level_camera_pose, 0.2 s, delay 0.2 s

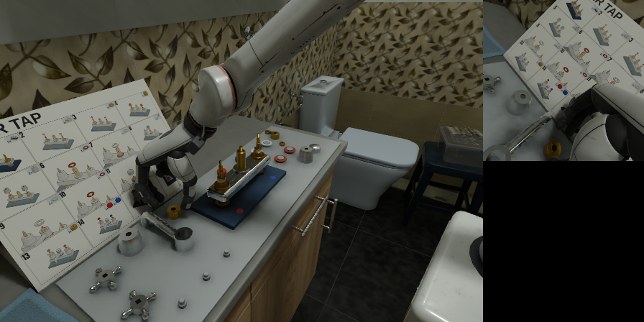R -169 401 498, -1 100 0, -97 -1 25, 49, tips 21 31 177, 33 102 178, 9 102 178, -14 58 93, -30 55 84. Base. Camera 453, -1 52 86, 100 2 0
R458600375499600500403499525049t500500500i500500500m500500500r500500500l500500500 B500500500

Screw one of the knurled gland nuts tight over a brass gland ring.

R459604374499600500403499525037t500507500i500493500m500493500
